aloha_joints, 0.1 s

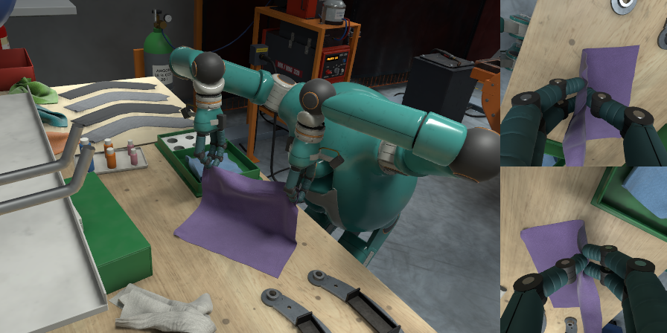R joints 129 54 -68 97 -70 97 55, 478 -46 130, 3 10 -99, -94 -35 -6, 0, tips 0 -4 143, 12 7 145, -12 7 146. L joints 147 81 -87 123 -60 90 92, 398 175 132, 7 -2 -100, 93 35 6, 0, tips 0 4 143, 12 -7 145, -12 -6 145. Torso joints 374. Base. Camera 978 697 654, -56 -66 -51, -79 61 7
[2.560, 1.420, -1.526, 2.144, -1.053, 1.571, 1.612, 0.00, 0.000, 0.004, 0.143, 0.012, -0.007, 0.145, -0.012, -0.006, 0.145, 2.256, 0.942, -1.181, 1.698, -1.223, 1.691, 0.964, 0.00, 0.000, -0.004, 0.143, 0.012, 0.007, 0.145, -0.012, 0.007, 0.146, 0.374, 0.000, 0.000, 0.000]

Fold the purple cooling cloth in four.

[2.536, 1.421, -1.536, 2.115, -1.051, 1.569, 1.598, 0.00, 0.000, -0.003, 0.140, 0.012, 0.000, 0.142, -0.012, 0.001, 0.142, 2.249, 0.908, -1.193, 1.643, -1.230, 1.705, 0.922, 0.00, 0.000, 0.003, 0.140, 0.012, 0.000, 0.142, -0.012, 0.000, 0.142, 0.374, 0.000, 0.000, 0.000]
